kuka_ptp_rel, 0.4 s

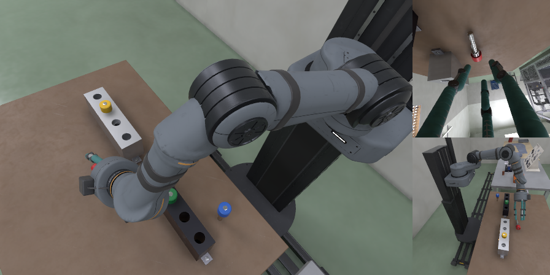R joints -35 50 71 84 -100 50 101, 613 -237 87, 9 -73 -67, 81 44 -38, 54. Torso joints 846. Base. Camera 646 152 726, -43 -39 -82, -78 61 12

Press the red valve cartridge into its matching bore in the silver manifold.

PTP_REL {A1 27.69, A2 -20.27, A3 -11.81, A4 2.53, A5 47.40, A6 -12.65, A7 -43.89}
